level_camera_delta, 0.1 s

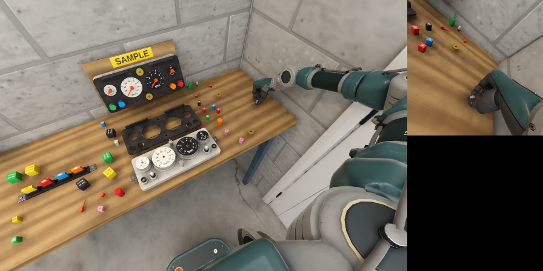R 239 574 589, 0 100 0, -48 0 88, 0, tips 15 35 125, 16 57 126, 6 43 74, -10 40 66, -21 39 60. Base. Camera 599, 0 82 57, 100 0 0

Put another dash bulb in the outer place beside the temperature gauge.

R500500500500500500499t500507497i501492496m500500498r500500498l500500498 B500500500
